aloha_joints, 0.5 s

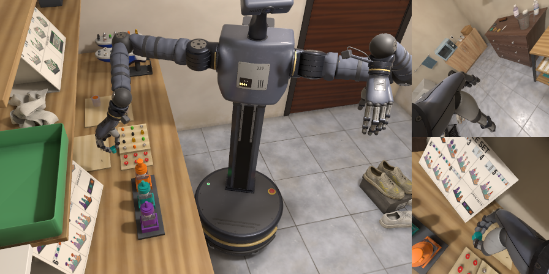R joints 82 100 -94 119 56 -72 86, 391 -523 180, -2 15 -99, 52 -84 -14, 16, tips 15 31 124, 24 60 125, 6 62 125, -10 42 56, -22 42 51. L joints 114 79 -69 118 91 -98 39, 421 354 471, 0 0 -100, -100 0 0, 96, tips 15 12 123, 21 -106 124, 4 -106 125, -13 -107 122, -28 -104 102. Torso joints 742. Base. Camera 1352 -10 1184, -73 -10 -68, -15 99 1
[1.983, 1.384, -1.211, 2.067, 1.595, -1.706, 0.677, 1.00, 0.015, 0.012, 0.123, 0.021, -0.106, 0.124, 0.004, -0.106, 0.125, -0.013, -0.107, 0.122, -0.028, -0.104, 0.102, 1.433, 1.739, -1.636, 2.071, 0.984, -1.257, 1.510, 0.16, 0.015, 0.031, 0.124, 0.024, 0.060, 0.125, 0.006, 0.062, 0.125, -0.010, 0.042, 0.056, -0.022, 0.042, 0.051, 0.742, 0.000, 0.000, 0.000]

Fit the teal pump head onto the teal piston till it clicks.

[1.983, 1.385, -1.211, 2.066, 1.595, -1.706, 0.676, 1.00, 0.015, 0.012, 0.123, 0.021, -0.106, 0.124, 0.004, -0.106, 0.125, -0.013, -0.107, 0.122, -0.028, -0.104, 0.102, 1.417, 1.480, -1.586, 2.055, 0.894, -1.248, 1.454, 0.01, 0.017, 0.046, 0.119, 0.022, 0.052, 0.123, 0.006, 0.054, 0.122, -0.011, 0.042, 0.056, -0.022, 0.042, 0.051, 0.742, 0.000, 0.000, 0.000]
